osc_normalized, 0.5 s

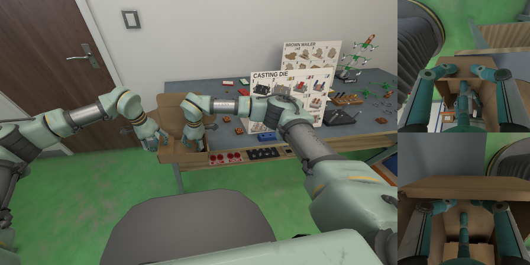R 508 -50 18, 3 0 -100, -84 54 -3, 32, tips 0 -24 146, 21 12 146, -21 12 146. L 499 112 65, -1 -24 -97, 89 43 -11, 32, tips 0 24 146, 20 -12 147, -22 -13 147. Base. Head -8 48. Camera 98 -10 562, 66 -9 -74, -14 -99 0

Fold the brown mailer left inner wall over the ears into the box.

[0.000, 0.000, 0.000, 0.000, 0.000, 0.000, 0.40, 0.000, 0.000, 0.000, 0.000, 0.000, 0.000, -0.002, -0.007, 0.000, -0.003, -0.009, -0.202, 0.324, -0.018, -0.002, 0.58, 0.000, 0.000, 0.000, 0.000, 0.000, 0.000, 0.004, 0.009, -0.004, 0.000, 0.000, 0.000, 0.000, 0.000]
